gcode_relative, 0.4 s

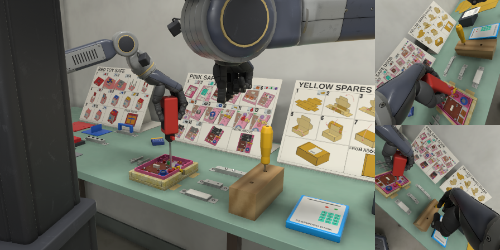R 365 -173 272, 0 0 -100, 99 -14 0, 5, tips 17 33 106, 18 61 108, 6 43 74, -10 40 66, -22 39 59. L 505 7 200, 0 -3 -100, -58 82 -2, 35, tips 15 -21 124, 20 -72 125, 3 -71 125, -12 -71 122, -27 -87 110. Base. Camera -378 -277 428, 93 25 -27, 25 -97 -1

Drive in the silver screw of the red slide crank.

T1 G91 G1 X0.0 Y0.0 Z0.0 A0.0 B0.0 C0.0 S4.4
T2 G91 G1 X-0.3 Y-0.2 Z-1.7 A0.0 B0.0 C0.0 S20.8
